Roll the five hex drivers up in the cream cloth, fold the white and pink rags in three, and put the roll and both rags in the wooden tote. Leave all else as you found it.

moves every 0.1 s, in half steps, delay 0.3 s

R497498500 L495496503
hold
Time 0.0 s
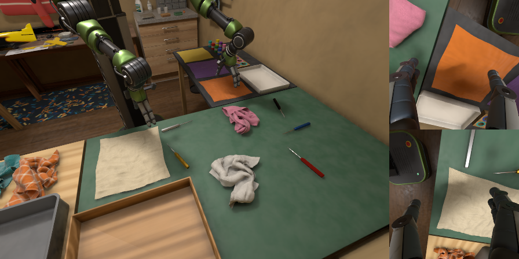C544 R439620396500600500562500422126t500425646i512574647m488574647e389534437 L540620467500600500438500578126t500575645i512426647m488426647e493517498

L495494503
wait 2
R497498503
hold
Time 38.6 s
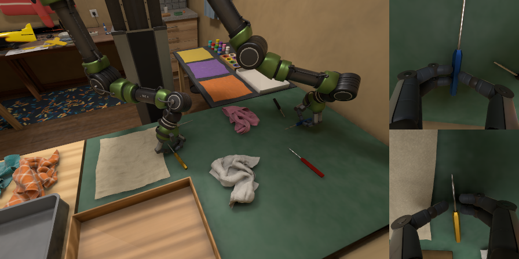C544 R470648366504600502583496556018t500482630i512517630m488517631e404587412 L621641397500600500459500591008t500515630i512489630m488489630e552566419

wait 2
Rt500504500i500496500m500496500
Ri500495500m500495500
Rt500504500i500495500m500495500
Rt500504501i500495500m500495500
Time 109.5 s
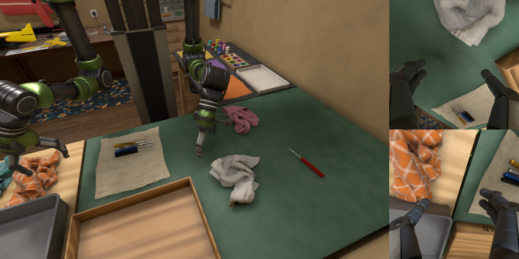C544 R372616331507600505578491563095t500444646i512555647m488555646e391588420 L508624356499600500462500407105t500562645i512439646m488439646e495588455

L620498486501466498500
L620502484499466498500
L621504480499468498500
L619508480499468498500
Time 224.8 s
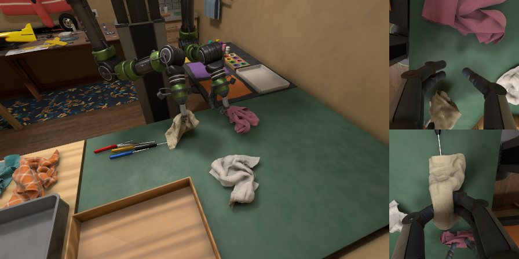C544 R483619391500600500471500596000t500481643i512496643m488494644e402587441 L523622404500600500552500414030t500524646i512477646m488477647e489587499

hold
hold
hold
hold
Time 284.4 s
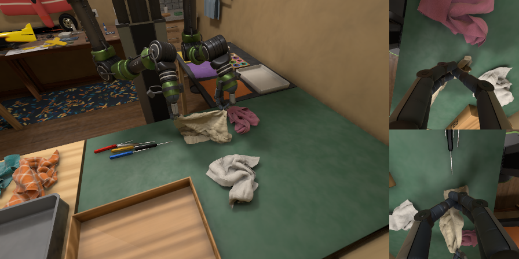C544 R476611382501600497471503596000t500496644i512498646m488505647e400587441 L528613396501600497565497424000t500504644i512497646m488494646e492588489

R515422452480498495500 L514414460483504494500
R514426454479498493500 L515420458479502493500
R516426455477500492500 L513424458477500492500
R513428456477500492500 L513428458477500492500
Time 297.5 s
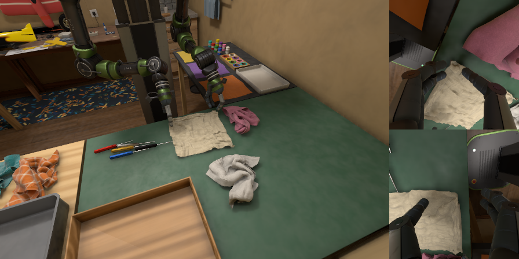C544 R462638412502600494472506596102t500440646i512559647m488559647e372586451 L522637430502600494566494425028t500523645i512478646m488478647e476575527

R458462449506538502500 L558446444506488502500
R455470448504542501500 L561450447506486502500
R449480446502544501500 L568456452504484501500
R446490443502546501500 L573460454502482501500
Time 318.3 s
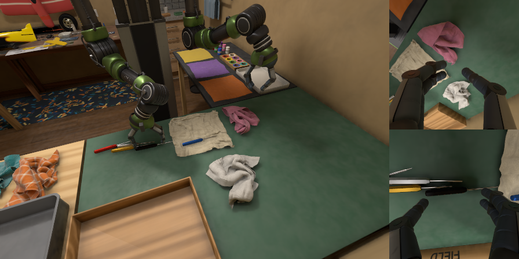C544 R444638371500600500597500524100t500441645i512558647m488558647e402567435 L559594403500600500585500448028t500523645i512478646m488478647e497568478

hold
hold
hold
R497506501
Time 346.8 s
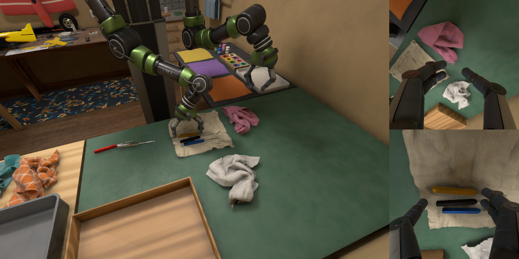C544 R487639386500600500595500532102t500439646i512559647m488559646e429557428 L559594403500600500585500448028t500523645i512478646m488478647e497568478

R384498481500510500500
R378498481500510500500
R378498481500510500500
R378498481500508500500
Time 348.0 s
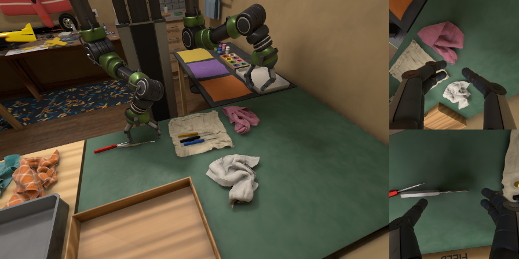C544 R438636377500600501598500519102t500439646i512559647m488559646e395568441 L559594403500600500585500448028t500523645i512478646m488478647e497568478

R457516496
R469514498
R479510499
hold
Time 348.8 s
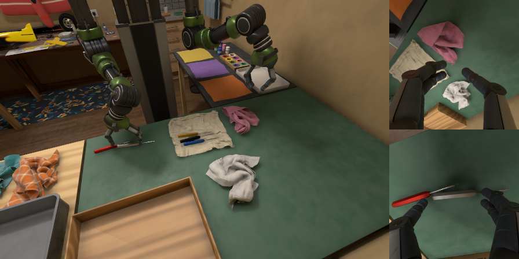C544 R420640374500600500599500516102t500439646i512559647m488559646e389568447 L559594403500600500585500448028t500523645i512478646m488478647e497568478

R499506497500490500500
R498510495500486500500
R498514495500486500500
R497516497
R498516499
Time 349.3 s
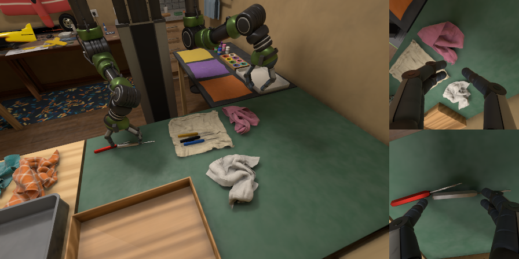C544 R419641374500600500598500519102t500439646i512559647m488559646e389568448 L559594403500600500585500448028t500523645i512478646m488478647e497568478

R498514499
R499512502
R499508504498504499500
R498504506500506500500
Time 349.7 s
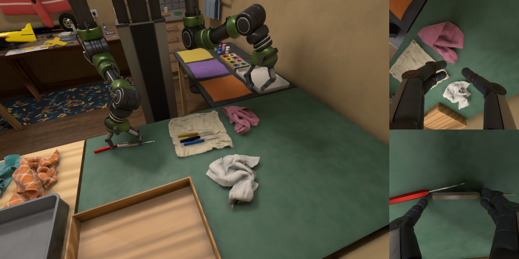C544 R419643373500600500597500524102t500439646i512559647m488559646e389568447 L559594403500600500585500448028t500523645i512478646m488478647e497568478

R498500506500508500500
R498500506500510500500
R498500506500510500500
R498502506500508500500
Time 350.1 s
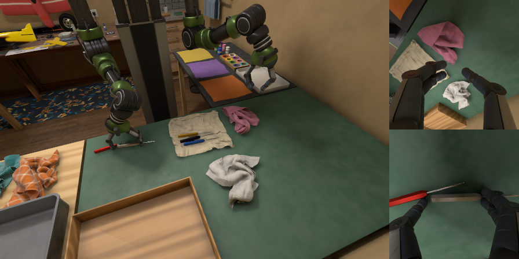C544 R419645374500600500598500522102t500439646i512559647m488559646e389568447 L559594403500600500585500448028t500523645i512478646m488478647e497568478

R499502504
R499504504
hold
hold
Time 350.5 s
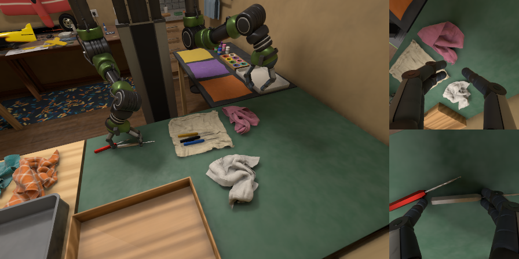C544 R419645374500600500599500517102t500439646i512559647m488559646e390568447 L559594403500600500585500448028t500523645i512478646m488478647e497568478

Rt500504500i500496500m500495500
Rt500505500m500494500
Rt500505500i500495500m500494500
Rt500505500i500495500m500494500
Rt500505500i500494500m500494500
R497502501t500505500i500494500m500493500
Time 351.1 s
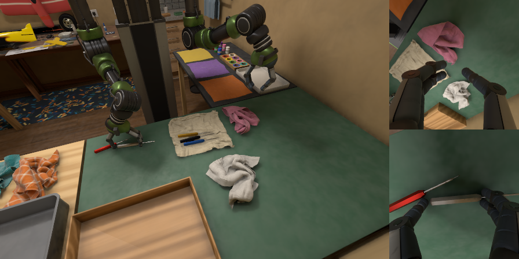C544 R419645374500600500599500516098t500442646i512558646m488556646e390568447 L559594403500600500585500448028t500523645i512478646m488478647e497568478

Rt500505500i500494501m500493501
Rt500501500i500498501m500493501
hold
hold
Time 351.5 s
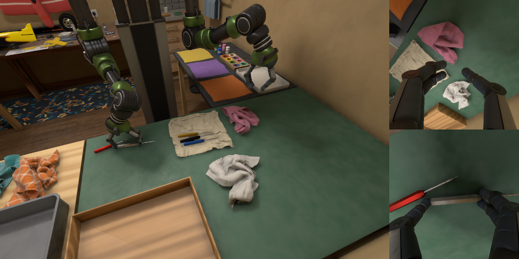C544 R419645374500600500599500516089t500447645i512554646m488551646e390568447 L559594403500600500585500448028t500523645i512478646m488478647e497568478

hold
Ri500499500
hold
Rm500499500
Rt500505500i500497500m500496500
Rt500509500i500494500m500493500
Rt500512500i500491500m500490500
Ri500491501
Rt500512500i500490500m500489500
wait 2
R499500502i500491501
R499496502
R499492502
R499488502
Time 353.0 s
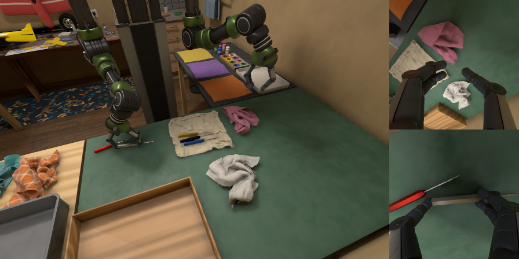C544 R419645374500600500599500516083t500450645i512552646m488548646e390568447 L559594403500600500585500448028t500523645i512478646m488478647e497568478

R499484502
R499480502t500511500i500490500m500491500
R499472502
R499470502
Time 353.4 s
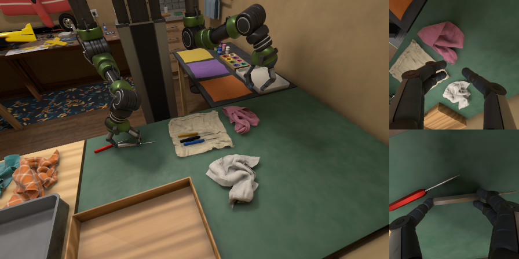C544 R419644374500600500599500516077t500453645i512550647m488544646e389568447 L559594403500600500585500448028t500523645i512478646m488478647e497568478

R499472502
R497478501
R497486501
hold
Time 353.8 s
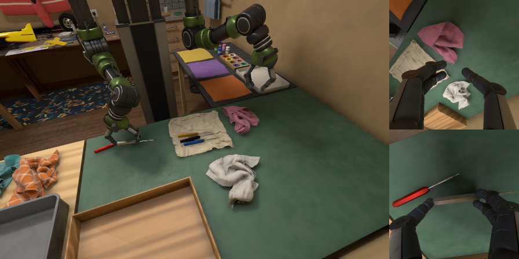C544 R419640374500600500599500517076t500453645i512550647m488544647e389568448 L559594403500600500585500448028t500523645i512478646m488478647e497568478

R499496502
hold
hold
R501498498500508500500
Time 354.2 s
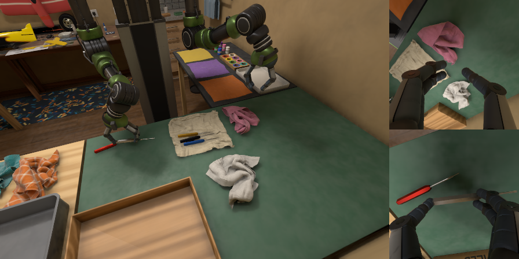C544 R419637374500600500599500517076t500453645i512550647m488544647e389568448 L559594403500600500585500448028t500523645i512478646m488478647e497568478

R504498495500514500500
R508496490498524499500
R513494488494532498500
R513494488489538494500
R513494488484538490500
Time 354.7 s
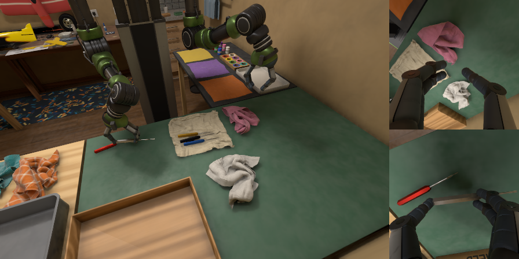C544 R419637374500600500599500512076t500453645i512550647m488544647e389568447 L559594403500600500585500448028t500523645i512478646m488478647e497568478

R513494488481540487500
R515494488479540486500
R515494488480540485500
R515494488481540483500
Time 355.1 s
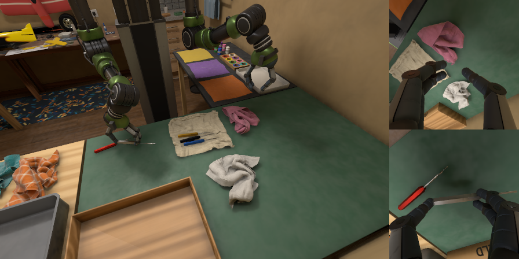C544 R422636371503600494600497492076t500453645i512550647m488544647e391568445 L559594403500600500585500448028t500523645i512478646m488478647e497568478

R513494488484538484500
R513496488489538483500
R517496489491540484500
R520496490493540483500
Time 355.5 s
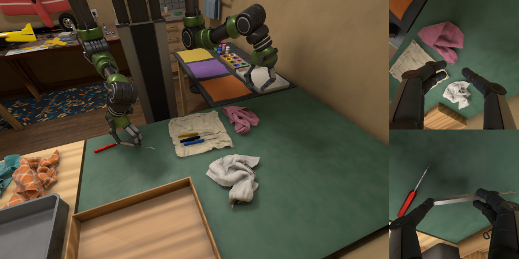C544 R424636369508598481594486470076t500453645i512550647m488544647e390568446 L559594403500600500585500448028t500523645i512478646m488478647e497568478

R527496495496540482500
R533498497496540480500
R537498498497542478500
R540498499497542478500
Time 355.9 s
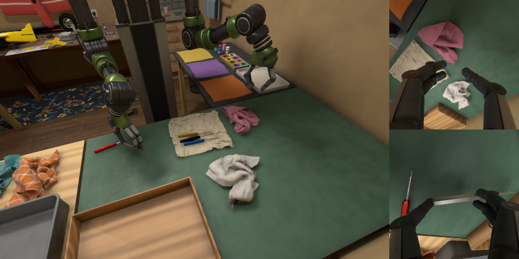C544 R427635367512596474584476451076t500453645i512550647m488544647e390568446 L559594403500600500585500448028t500523645i512478646m488478647e497568478

R540498499502540477500
R540498501505540479500
R540498501507540479500
R540500501510540482500
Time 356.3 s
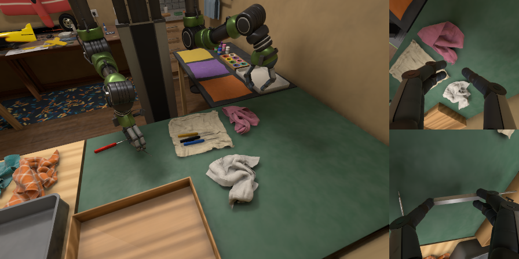C544 R434635366517593469566466433076t500453645i512550647m488544647e391568445 L559594403500600500585500448028t500523645i512478646m488478647e497568478

R540500499512540483500
R541498497515540486500
R541498497517542489500
R542498500520542490500
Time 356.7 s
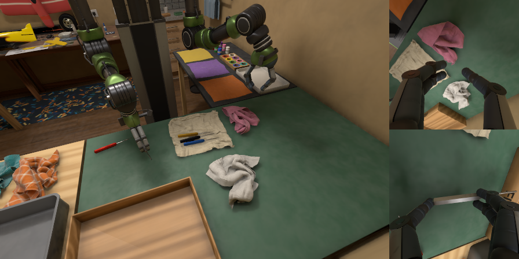C544 R441635366519593468545463419076t500453645i512550647m488544647e392568443 L559594403500600500585500448028t500523645i512478646m488478647e497568478

R542498500522540493500
R540498499523540495500
R542498500523540500500
R544498503525540502500
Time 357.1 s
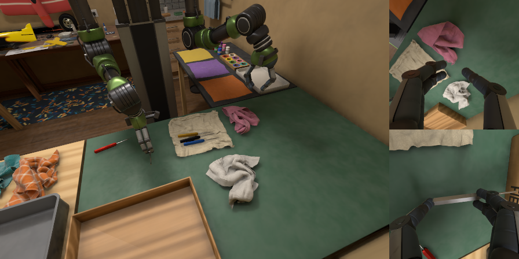C544 R448635366518595473522469407076t500453645i512550647m488544647e395568438 L559594403500600500585500448028t500523645i512478646m488478647e497568478

R549498506524540504500
R551498511523540506500
R555498513523540508500
R558498516524538510500
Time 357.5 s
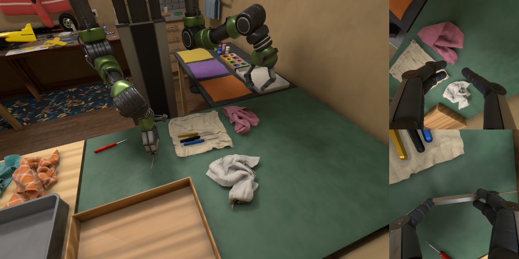C544 R455635366513598482500482402076t500453645i512550647m488544647e400566431 L559594403500600500585500448028t500523645i512478646m488478647e497568478

R559498519521538512500
R560496521519540511500
R560498523512540508500
R562498524507542505500
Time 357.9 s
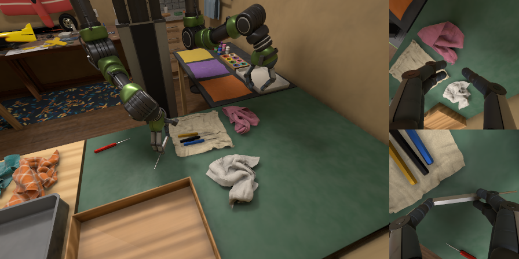C544 R464635368505600493478495403076t500453645i512550647m488544647e406564424 L559594403500600500585500448028t500523645i512478646m488478647e497568478

R562498524502542501500
R562498524501542498500
R562498524501542498500
R562498522501542498500
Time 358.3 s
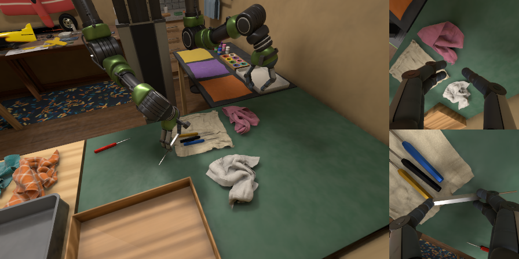C544 R474635371499600500456500410076t500453645i512550647m488544647e412562420 L559594403500600500585500448028t500523645i512478646m488478647e497568478

R562498522501542498500
R564498522499542497500
R564498524498540499500
R564498524498538499500
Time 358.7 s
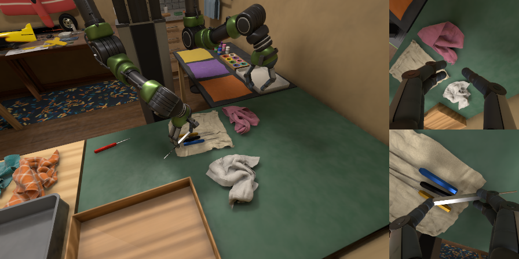C544 R485635375499600500436500423076t500453645i512550647m488544647e414561421 L559594403500600500585500448028t500523645i512478646m488478647e497568478

R564498524500536500500
R566498523501534498500
R568498524501532498500
R568498524499530497500
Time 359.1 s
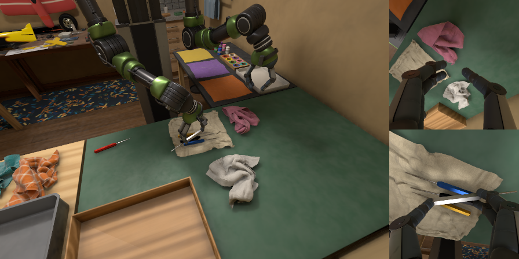C544 R495635378499600500420499440076t500453645i512550647m488544647e417561423 L559594403500600500585500448028t500523645i512478646m488478647e497568478

R566498523498530499500
R564500524498530499500
R554504521500526500500
R543510517501520498500
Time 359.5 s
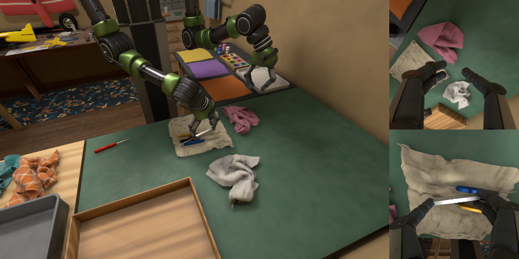C544 R507635382500600500411500455076t500453645i512550647m488544647e422559423 L559594403500600500585500448028t500523645i512478646m488478647e497568478

R524516510501512498500
R511518506
hold
R497506501
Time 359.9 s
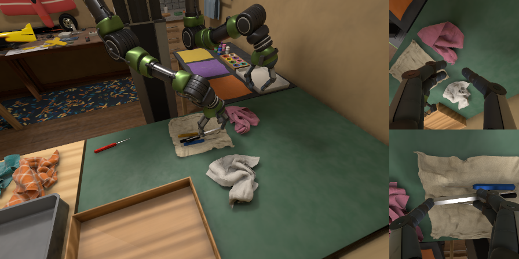C544 R516636385499600501405500468076t500453645i512550647m488544647e428557423 L559594403500600500585500448028t500523645i512478646m488478647e497568478

hold
hold
hold
hold
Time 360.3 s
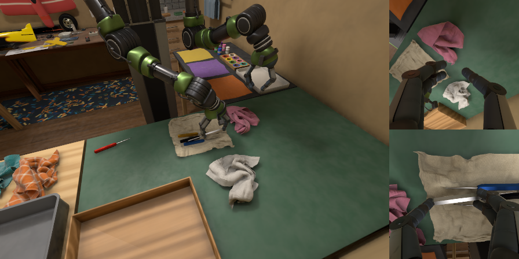C544 R517639386500600500405500470076t500453645i512550647m488544647e429556423 L559594403500600500585500448028t500523645i512478646m488478647e497568478

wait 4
R497500501500502500500
R497502501500504500500
R497506501500508500500
R497508503498508499500
R497508503498508499500
R497506503498506499500
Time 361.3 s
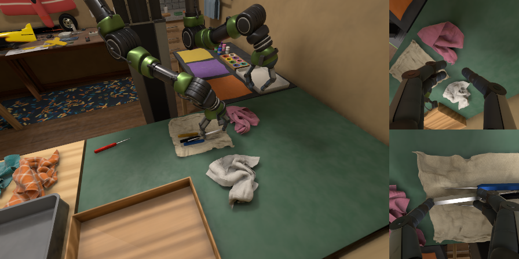C544 R517639386500600501404500471076t500453645i512550647m488544647e429556423 L559594403500600500585500448028t500523645i512478646m488478647e497568478

R497502501500504500500
hold
hold
hold
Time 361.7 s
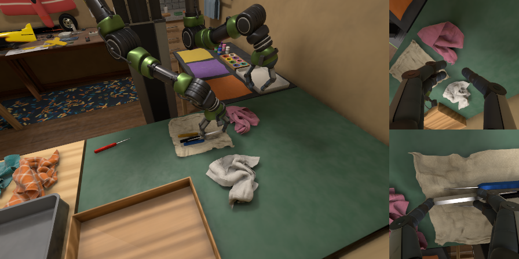C544 R517640386500600500403500475076t500453645i512550647m488544647e429556423 L559594403500600500585500448028t500523645i512478646m488478647e497568478

hold
Rt500506500i500494500m500496500
Rt500497500i500501500m500505500
Rt500491500i500505500m500510500
Rt500490500i500505500m500512500
hold
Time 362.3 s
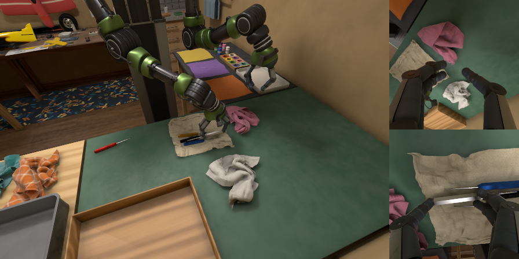C544 R517641386500600500403500475077t500453645i512550647m488544647e429556423 L559594403500600500585500448028t500523645i512478646m488478647e497568478

Rt500497500m500504500
Rm500501500
hold
hold
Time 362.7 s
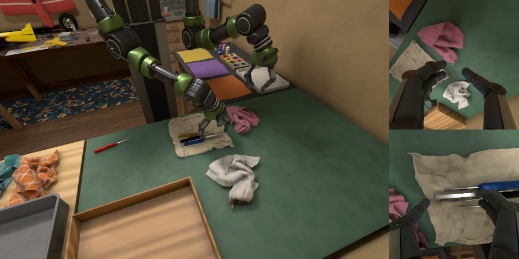C544 R517641386500600500403500475094t500443645i512555647m488555647e429556423 L559594403500600500585500448028t500523645i512478646m488478647e497568478

R497492501t500496500i500505500m500504500
R497484501
R497474501
R496468501i500501500
R486466497500494500500
R473470493500488500500
R454478486500478500500
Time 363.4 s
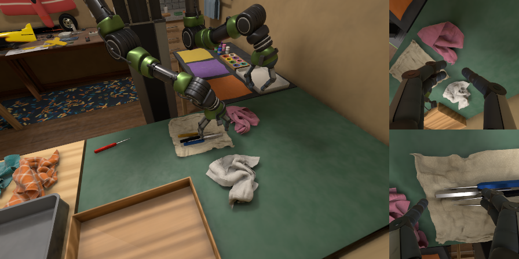C544 R516639386500600500403500475102t500440646i512559647m488559647e428557424 L559594403500600500585500448028t500523645i512478646m488478647e497568478

R439484481500470500500
R429488477500462500500
R424492476500460500500
R422492475500460500500
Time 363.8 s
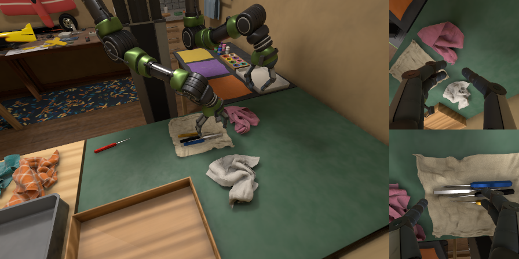C544 R513634385500600500405500470102t500440646i512559647m488559647e425559425 L559594403500600500585500448028t500523645i512478646m488478647e497568478

R422494475500460500500
R422492475500458500500
R422494475502458501500
R421494477501458503500
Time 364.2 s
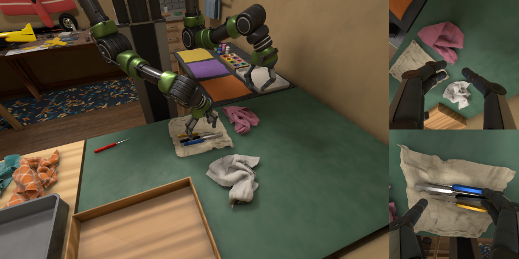C544 R501632381500600500413500450102t500440646i512559647m488559647e419561424 L559594403500600500585500448028t500523645i512478646m488478647e497568478

R423494477499460502500
R428494477499460502500
R431496478500458500500
R433498479500458500500
